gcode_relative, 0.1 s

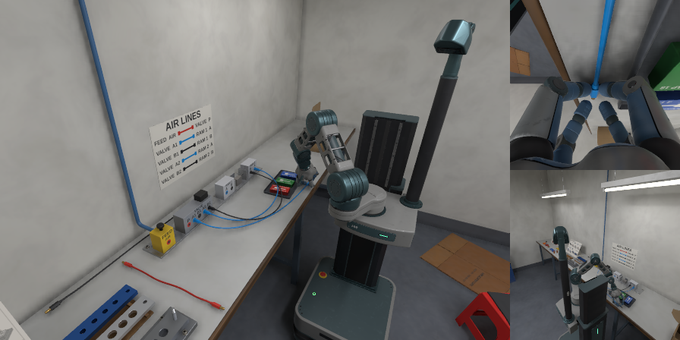R -174 -342 26, -56 -1 -83, -57 -72 40, 24, tips 0 -21 157, 21 0 157, 0 22 157, -20 0 158. Base. Camera 1150 93 822, -76 -45 -47, -51 86 -1

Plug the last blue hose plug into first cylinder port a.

G91 G1 X0.0 Y0.0 Z0.0 A0.0 B0.0 C0.0 S15.5
M100 (index) -1.5 0.0 0.2
M100 (middle) 0.0 -1.0 0.0
M100 (ring) 1.0 0.0 0.0
